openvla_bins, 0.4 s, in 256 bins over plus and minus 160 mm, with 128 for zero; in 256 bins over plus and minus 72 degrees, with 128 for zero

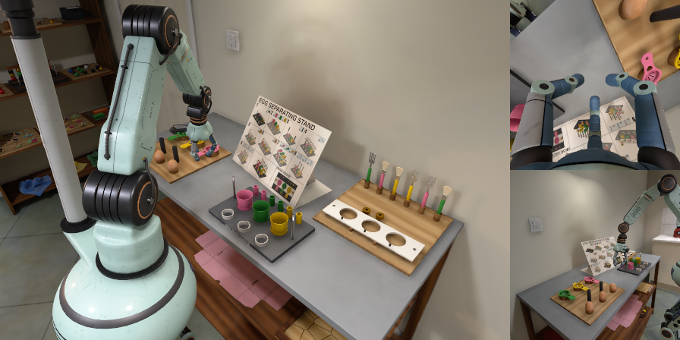R -206 -63 1257, -7 72 69, 32 -64 70, 38, tips 0 -27 147, 23 14 146, -24 13 147. Base. Camera 1596, -2 -83 -55

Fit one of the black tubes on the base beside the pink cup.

78 104 175 127 133 133 69 128 128 128 128 128 128 128 128 128 128 128 128
